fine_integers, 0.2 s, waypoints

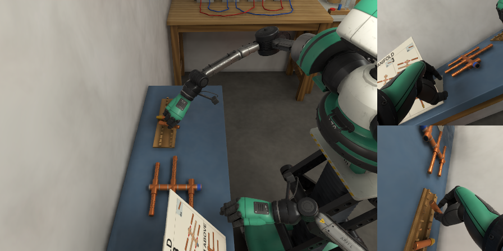R 549 -339 72, 43 -27 -86, 50 87 -2, 2, tips 15 34 125, 16 60 126, 7 44 64, -10 42 57, -22 41 52. L 413 94 75, 51 -21 -83, -82 15 -54, 20, tips 15 -22 124, 15 -71 126, 6 -43 74, -10 -40 66, -22 -39 60. Base. Camera 570 479 837, -8 -72 -69, -99 15 -3
54933,-33857,7225,6664,25353,-2112,248,1489,3447,12456,1576,5975,12565,679,4414,6372,-1023,4158,5681,-2163,4080,5173,41341,9426,7545,-17327,21586,-7331,1997,1480,-2247,12447,1543,-7140,12561,623,-4348,7421,-988,-4036,6607,-2175,-3908,5979,0,0,0

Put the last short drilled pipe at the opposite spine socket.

53878,-29997,7691,9433,24604,-2864,0,1652,4949,11953,1806,4521,12076,678,4486,6244,-1049,4154,5688,-2110,4058,5174,41369,9423,7570,-17324,21586,-7333,1970,1492,-2233,12448,1560,-7081,12521,639,-4350,7475,-991,-4041,6536,-2139,-3837,5979,2,-4,-2
